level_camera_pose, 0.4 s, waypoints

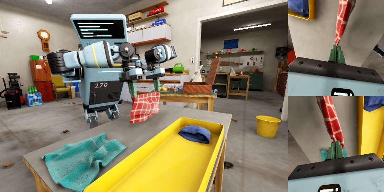R -51 116 643, 13 99 -9, 80 -16 -57, 3. L 81 114 827, 14 98 -10, -79 17 58, 2. Base. Camera 302, 0 18 98, 100 2 0
R487529411513599491580484443003 L520529457514598490421517558002 B500500500

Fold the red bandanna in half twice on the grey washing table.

R487529411513599491580484442003 L520528457514598490421517558003
